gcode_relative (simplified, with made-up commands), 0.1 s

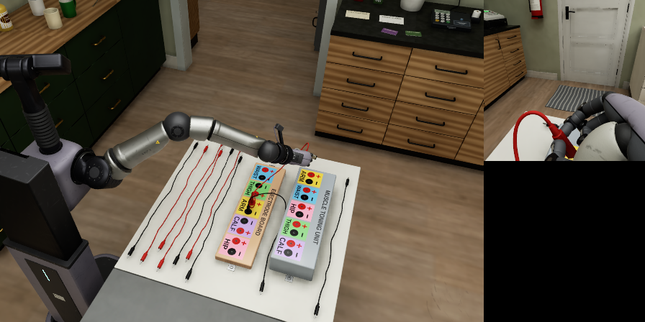R 449 -724 173, 76 -2 -65, -3 -100 -1, 0, tips 15 30 89, 16 48 92, 6 38 53, -9 36 47. Base. Camera -641 -885 1185, 67 25 -69, 35 -94 1

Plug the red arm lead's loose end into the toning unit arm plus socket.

G91 G1 X1.3 Y-5.1 Z-10.6 A0.0 B-0.5 C0.0 S0.1
